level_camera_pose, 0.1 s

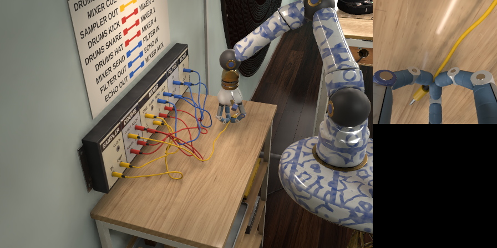R 118 862 1285, 0 100 -1, -91 0 41, 1, tips 0 -12 133, 7 4 132, -4 4 133. Base. Camera 896, -3 56 83, 100 5 0
R529715571500600499409500541001t500500500i500500500m500500500 B500500500

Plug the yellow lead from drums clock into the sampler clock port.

R529715571500600499409500541000t500504498i496497497m505496496
